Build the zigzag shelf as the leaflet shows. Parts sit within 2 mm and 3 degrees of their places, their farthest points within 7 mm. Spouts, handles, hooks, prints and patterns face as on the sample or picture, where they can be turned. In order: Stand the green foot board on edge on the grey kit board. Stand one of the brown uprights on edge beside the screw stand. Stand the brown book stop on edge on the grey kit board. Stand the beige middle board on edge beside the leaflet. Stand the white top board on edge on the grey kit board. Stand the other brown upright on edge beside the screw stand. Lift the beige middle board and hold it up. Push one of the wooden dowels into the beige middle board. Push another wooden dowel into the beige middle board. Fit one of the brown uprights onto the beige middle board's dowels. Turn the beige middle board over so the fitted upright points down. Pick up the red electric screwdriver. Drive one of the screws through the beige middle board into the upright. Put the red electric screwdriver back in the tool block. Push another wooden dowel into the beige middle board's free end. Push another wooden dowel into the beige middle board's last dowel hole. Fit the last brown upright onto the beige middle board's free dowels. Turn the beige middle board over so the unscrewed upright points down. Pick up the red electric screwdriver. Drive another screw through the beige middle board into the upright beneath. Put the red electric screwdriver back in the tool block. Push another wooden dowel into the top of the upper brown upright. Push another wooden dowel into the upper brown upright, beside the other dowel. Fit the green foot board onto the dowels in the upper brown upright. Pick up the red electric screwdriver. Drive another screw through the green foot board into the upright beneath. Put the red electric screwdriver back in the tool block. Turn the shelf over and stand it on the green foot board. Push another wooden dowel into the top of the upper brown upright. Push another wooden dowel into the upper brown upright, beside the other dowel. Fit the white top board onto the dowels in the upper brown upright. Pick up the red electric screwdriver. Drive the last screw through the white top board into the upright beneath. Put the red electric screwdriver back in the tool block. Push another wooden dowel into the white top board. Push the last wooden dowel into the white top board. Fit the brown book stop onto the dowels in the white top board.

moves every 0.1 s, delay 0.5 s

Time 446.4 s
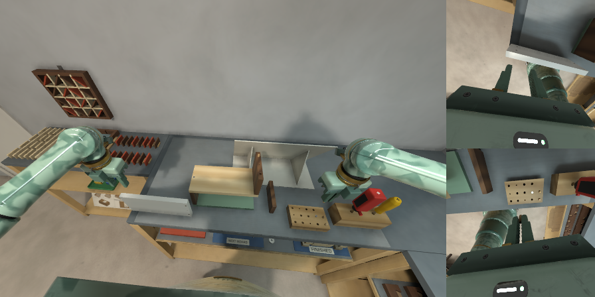C546 R584622315500600500600500510006e632555260 L408629326500600500600500493036e381583260 E505546

R451498519500474500500
R450500520500474500500
R450500520500475501500
R451500519501477501500
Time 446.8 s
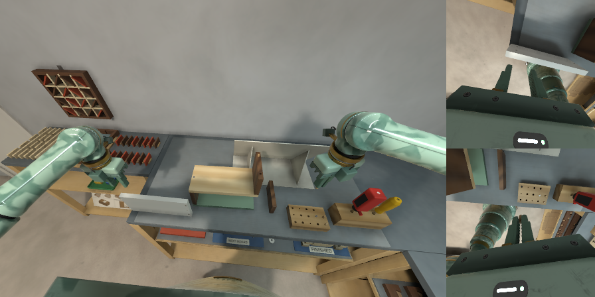C546 R571610320500600500595500532006e626552272 L408629326500600500600500493036e381583260 E505546

R454501518501480500500
R460501516501484500500
R471501512501489501500
R481500508501493501500
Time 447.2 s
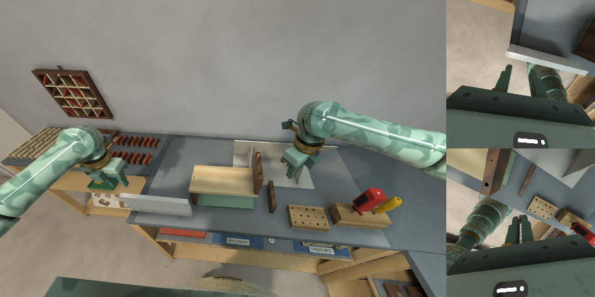C546 R550610328500600499576501565006e610554288 L408629326500600500600500493036e381583260 E505546

R491500503
hold
hold
hold
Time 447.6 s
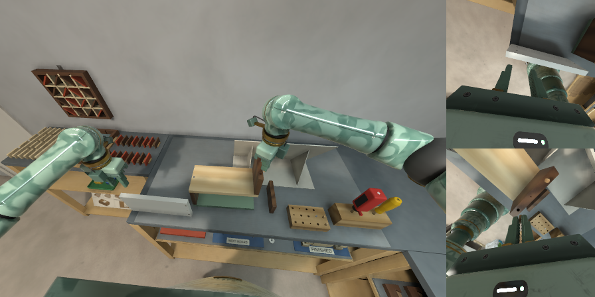C546 R533610334500600500558500582006e596556297 L408629326500600500600500493036e381583260 E505546

hold
hold
hold
R504502498
R507504496
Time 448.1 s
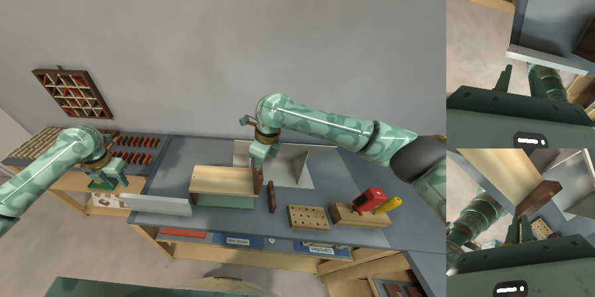C546 R530610335499600500556500583006e593556298 L408629326500600500600500493036e381583260 E505546

R508506496
R506508496
R504509497
R501508499
R500507500
R500506500
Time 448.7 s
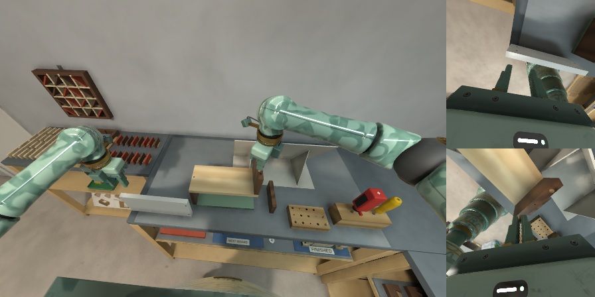C546 R532612334499600500556500583006e595557297 L408629326500600500600500493036e381583260 E505546

hold
hold
hold
R500500500
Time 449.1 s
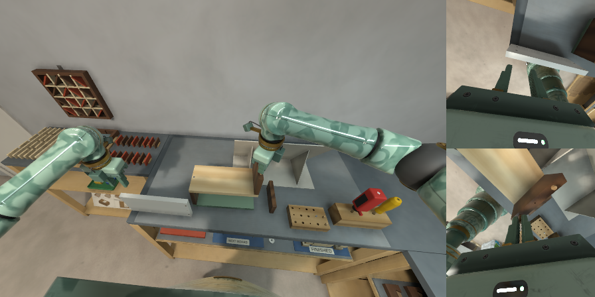C546 R533615334499600500556500583006e596560296 L408629326500600500600500493036e381583260 E505546

hold
hold
hold
hold
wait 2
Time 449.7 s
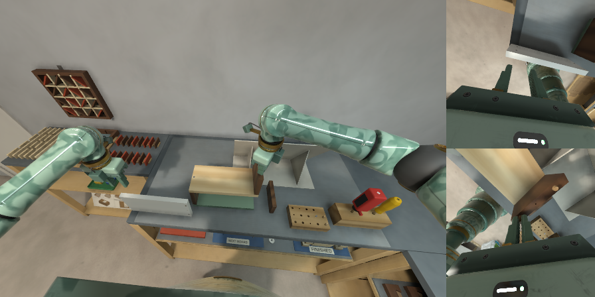C546 R533616334500600500556500583006e596560296 L408629326500600500600500493036e381583260 E505546

hold
hold
hold
R500500500500500500511
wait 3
R500499499
R500492499
R501485499
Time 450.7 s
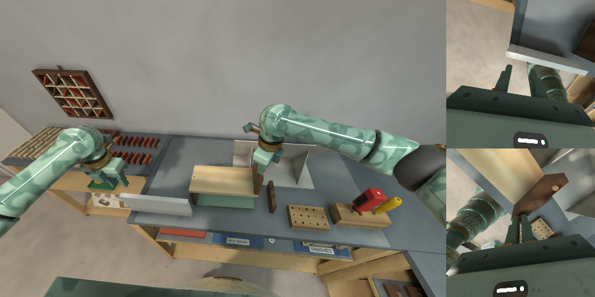C546 R533616334499600500556500583017e596560296 L408629326500600500600500493036e381583260 E505546

R501487500
R500494500
hold
R500500499500500500483
hold
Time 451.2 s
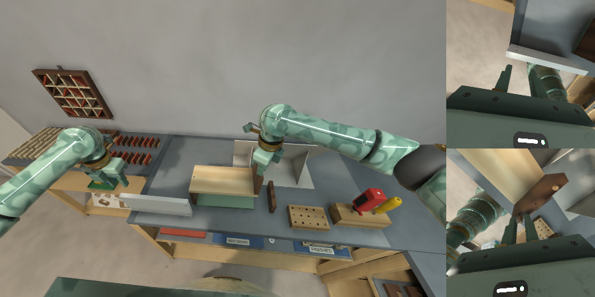C546 R533614334499600500556500583017e596558296 L408629326500600500600500493036e381583260 E505546

hold
hold
hold
R500502500
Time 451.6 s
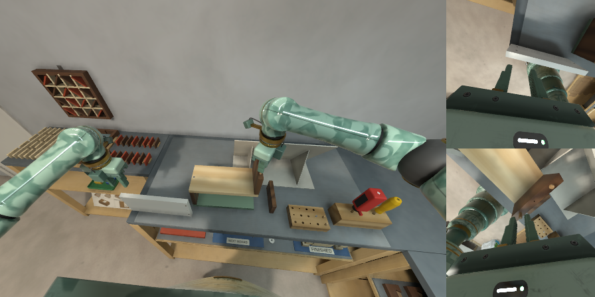C546 R533612334499600500556500583014e596557296 L408629326500600500600500493036e381583260 E505546

R500504500
R500507500
R500508500
R500509500
R500511499
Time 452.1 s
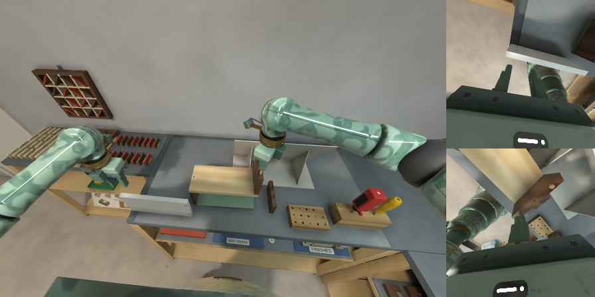C546 R533612334499600500556500583000e596557296 L408629326500600500600500493036e381583260 E505546

R500512499
R500512499
R499513500
R499513500
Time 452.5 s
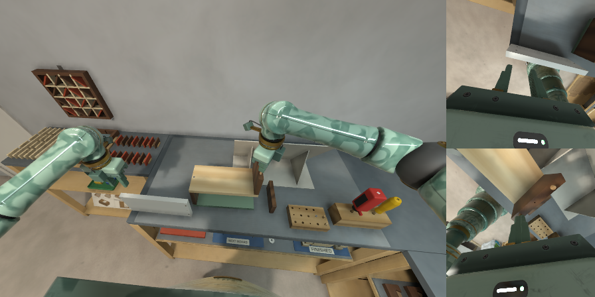C546 R533615334499600500556500583000e596559296 L408629326500600500600500493036e381583261 E505546

R500511499
R500510499
hold
hold
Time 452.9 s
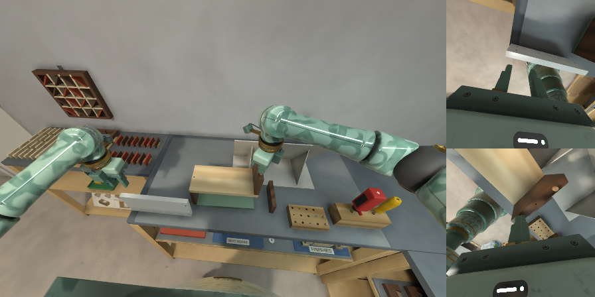C546 R533618334499600501556500583000e596561296 L408629326500600500600500493036e381583261 E505546

R500506499
R500502499
R501495499
R501488499
R501481499
R500477498
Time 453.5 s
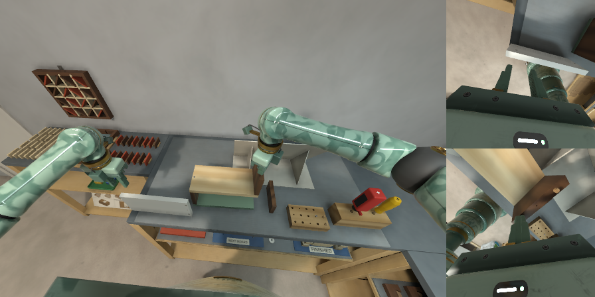C546 R533618334499600501556500583000e596561296 L408629327500600500600500493036e381583261 E505546

R500480499
R500486500
hold
R500498499
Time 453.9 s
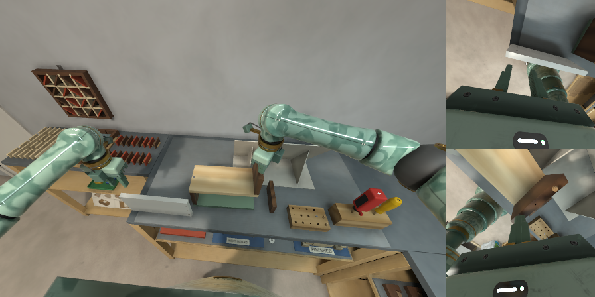C546 R533613334499600500556500583000e596558296 L408629326500600500600500493036e381582260 E505546

hold
hold
hold
B500507500
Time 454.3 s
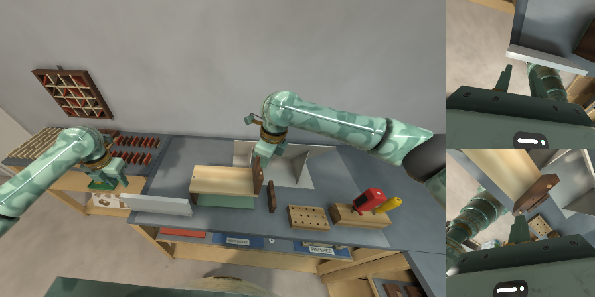C546 R533607334499600500556500583000e597553297 L408629326500600500600500493036e381583260 E505546

B501518500
B501529501
B501537501
R497499500 B501542501
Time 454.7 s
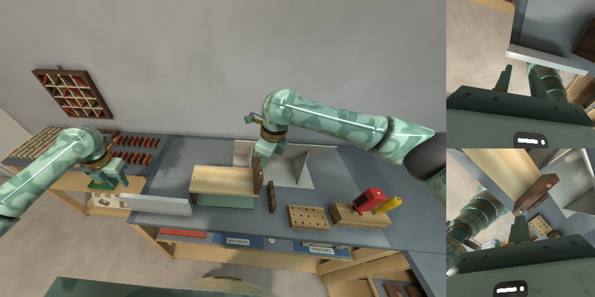C546 R533607334499600500556500583000e597553297 L408629326500600500600500493036e381583260 E505546

B501541501
B501536501
B501528500
B501517500
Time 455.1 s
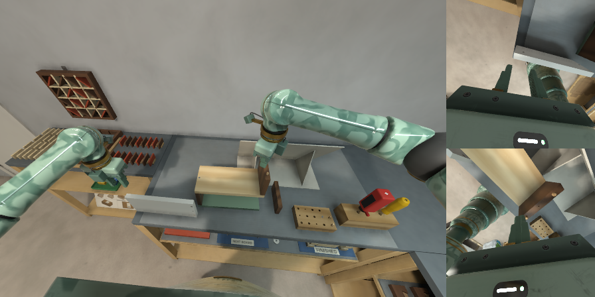C546 R533607334499600500556500583000e597553297 L408629326500600500600500493036e381583260 E505546

hold
hold
hold
hold
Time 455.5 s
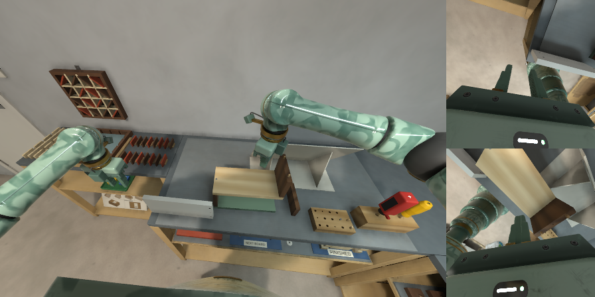C546 R534607334500600500556500583000e598553297 L409629326500600500600500493036e381583260 E505546

hold
hold
hold
hold
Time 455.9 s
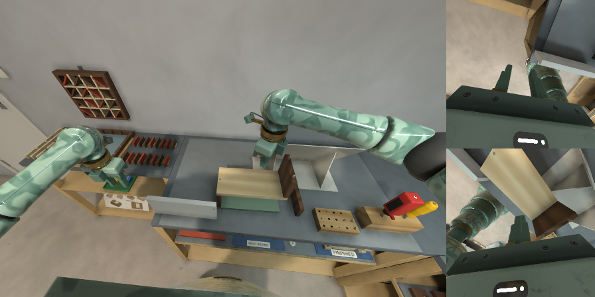C546 R533607334499600500556500583000e596553297 L408629326500600500600500493036e380583260 E505546

R495504497500498500500
R487509495500496501500
R477516491500493502500
R469523488501491502526
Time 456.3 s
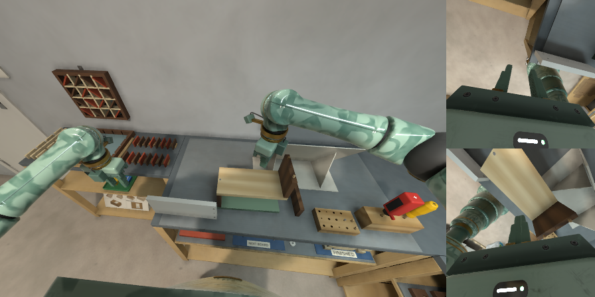C546 R533607334499600500556500583000e597553297 L408629326500600500600500493036e381583260 E505546

R461529486501489503500
R457531484501487503536
R456532484501487504500
R456533483501487504500
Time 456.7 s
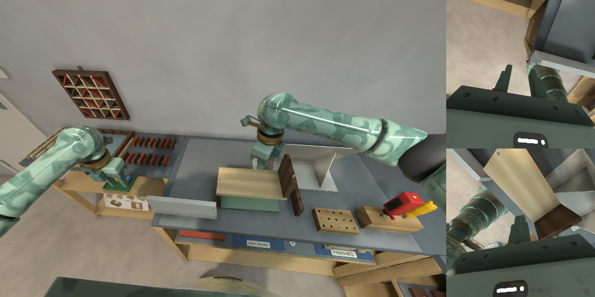C546 R528611332498600500551501586000e594556297 L408629326500600500600500493036e381583260 E505546

R456533483502487504500
R456532484502487504500
R459530485502488503500
R464526487502489503500
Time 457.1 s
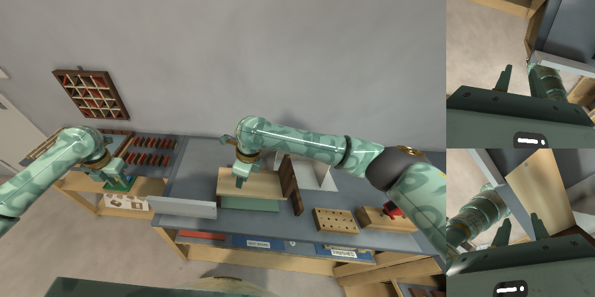C546 R511624325494600500535502594042e583567298 L408629326500600500600500493036e381583260 E505546

R474519490502492503500
R484512494501495502500
R493506497
hold
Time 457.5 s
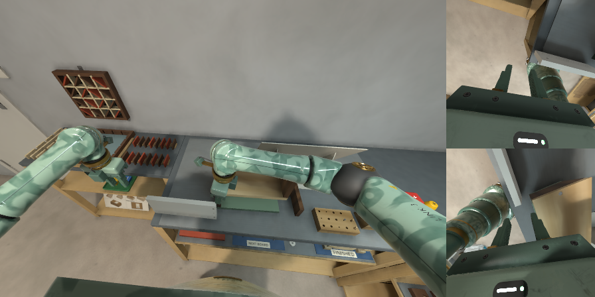C546 R491639317488599500515501599042e569577296 L408629326500600500600500493036e381583260 E505546

hold
hold
hold
hold
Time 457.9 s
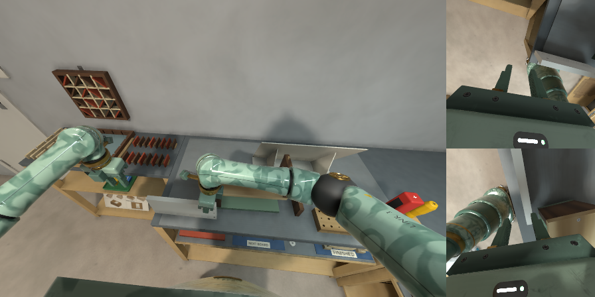C546 R484643315486599501508500600042e562581294 L408629326500600500600500493036e381583260 E505546

hold
R499504504
R499509509
R498516511
R497523512
R496530508
R495534503
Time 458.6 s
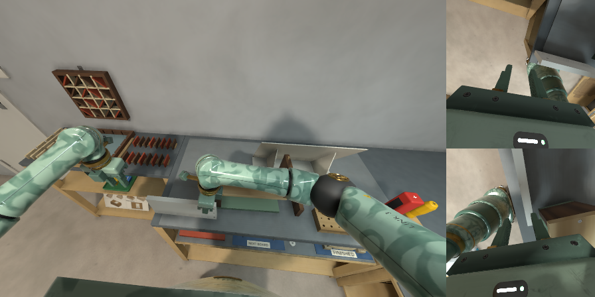C546 R484644316486599501508500600042e562582294 L408629326500600500600500493036e381583260 E505546

R495535500501500501500
R496532500501500501486
R497523500
R498513500
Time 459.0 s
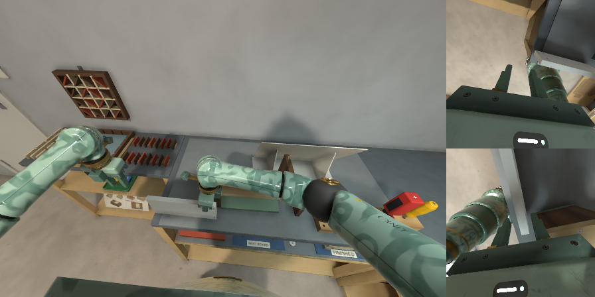C546 R483655320486599500508501600042e557585291 L408629326500600500600500493036e381583260 E505546

hold
R500501500
hold
R500500500500500500472
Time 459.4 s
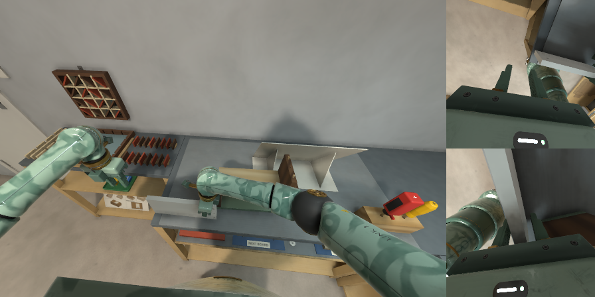C546 R481666319486599501508501600028e551590287 L408629326500600500600500493036e381583260 E505546

hold
hold
hold
R500498499
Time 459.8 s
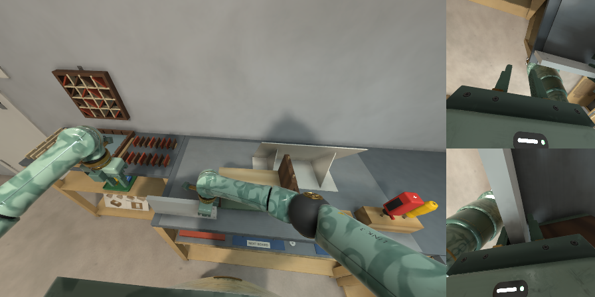C546 R481668320486599501508500600028e550590287 L408629326500600500600500493036e381583260 E505546

R500493499
R500485500
R499475500
R499468500
R500472499
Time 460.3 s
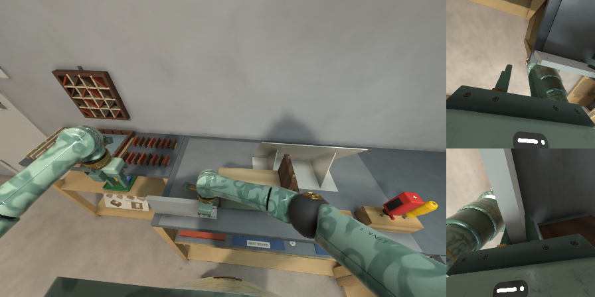C546 R481668320486599501508500600018e550590287 L408629326500600500600500493036e381583260 E505546

R499479500
R500489499
hold
R500498500
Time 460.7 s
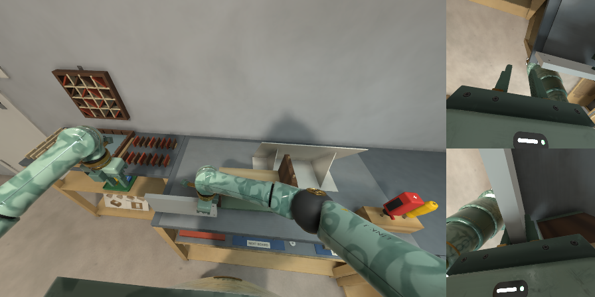C546 R481659320487599501508500600018e553587289 L408629326500600500600500493036e381583260 E505546

hold
R499497499501500502500
R500494494503501502500
R503490489506501502500
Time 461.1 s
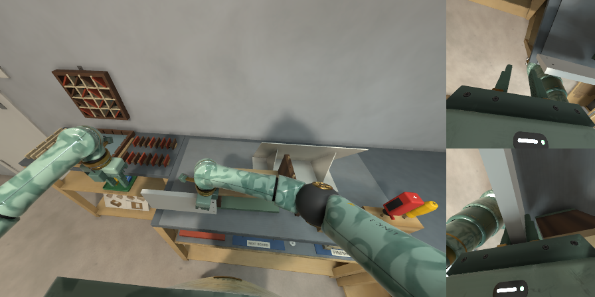C546 R481654320487599501508500600018e554586291 L408629326500600500600500493036e381583260 E505546

R506481483510501502500
R509472480514501502500
R512464482518501502500
R516459490521500502500
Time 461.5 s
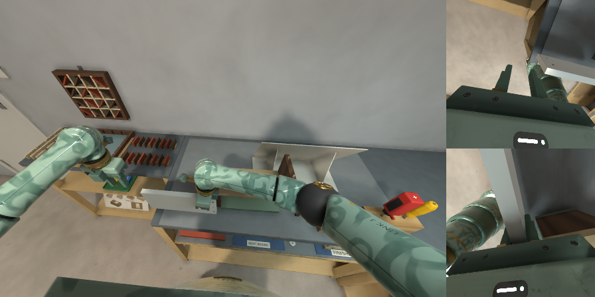C546 R481653319486599503509499600018e556586291 L408629326500600500600500493036e381583260 E505546

R521457503523499501500
R525457514523498500500
R529459524524498499500
R532461530524498498500
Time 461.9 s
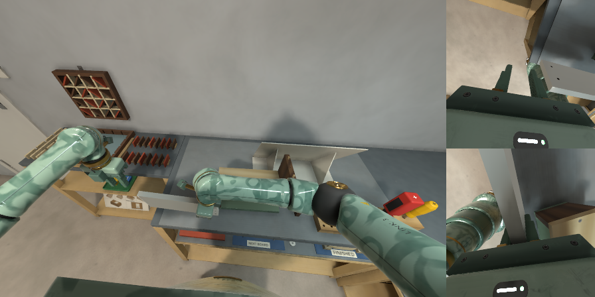C546 R485643312485596523512479597018e566585292 L408629326500600500600500493036e381583260 E505546

R536466533524498498500
R539470533524498498500
R543476531524499497500
R546480528524500497500e538484489
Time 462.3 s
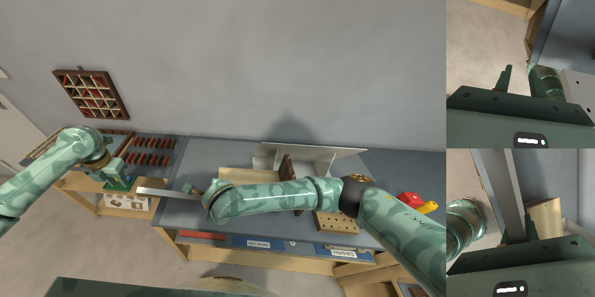C546 R495625317483583553510448585018e577580293 L408629326500600500600500493036e381583260 E505546

R548484525524501498500
R550488522524502498500
R552493517524503498500e533496477
R552496512523503498500e530496477
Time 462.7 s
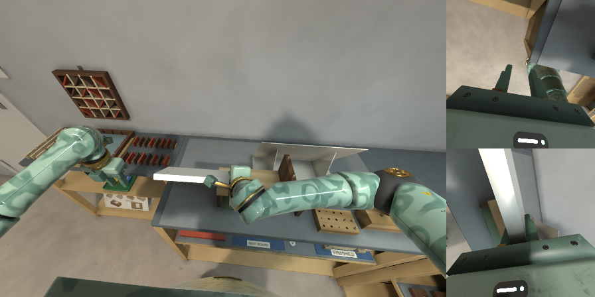C546 R511613331484561578505422562018e593574291 L408629326500600500600500493036e381583260 E505546

R550498508522503499500e525499477
R544500504520503499500e519503479
R532500501515502499500
R521500500509502500500
